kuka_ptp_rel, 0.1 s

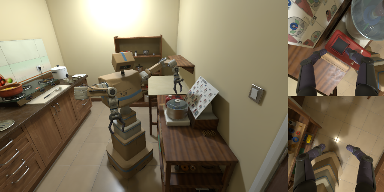R joints 123 48 -111 127 -84 -3 -79, 397 -339 143, 31 -14 -94, -42 -91 0, 57, tips 0 -37 146, 0 37 146. L joints 154 61 -136 105 -76 21 -147, 410 435 226, 28 -7 -96, -12 -99 4, 50, tips 0 33 147, 0 -33 147. Torso joints 407. Base. Camera 1148 -728 822, -67 60 -43, 68 73 -4

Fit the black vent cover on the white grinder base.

R: GRIP(57.5)
L: PTP_REL {A1 -0.52, A2 1.37, A3 -1.13, A4 -5.54, A5 -0.13, A6 -0.26, A7 -3.50}
L: GRIP(50.6)
